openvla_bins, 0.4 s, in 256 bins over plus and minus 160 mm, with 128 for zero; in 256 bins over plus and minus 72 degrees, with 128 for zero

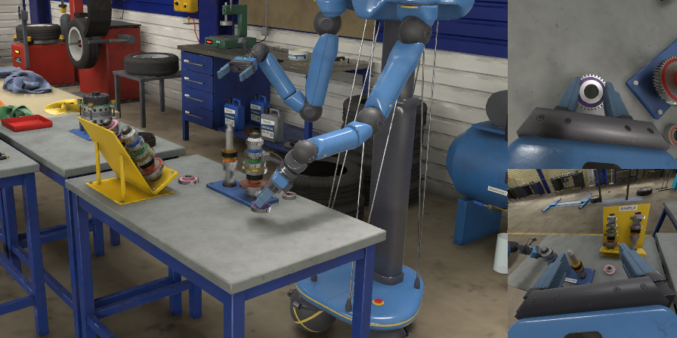R -89 -365 2586, -52 53 -67, -84 -17 52, 94. L 22 102 2183, -63 70 33, 15 -30 94, 43. Base. Camera 815, 1 -95 -30

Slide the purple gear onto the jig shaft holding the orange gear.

128 128 128 128 128 128 255 99 69 146 128 137 131 91 128 128 128
